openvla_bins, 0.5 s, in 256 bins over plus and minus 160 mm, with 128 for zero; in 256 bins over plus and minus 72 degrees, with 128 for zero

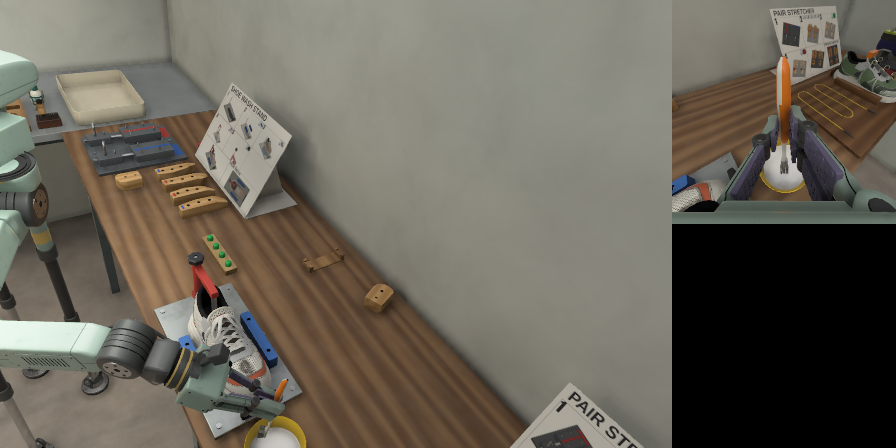R -109 300 777, 84 45 30, -4 61 -79, 12. Base. Camera 916, 13 -78 -61

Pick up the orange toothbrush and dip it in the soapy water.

143 161 158 128 128 128 1 128 128 128
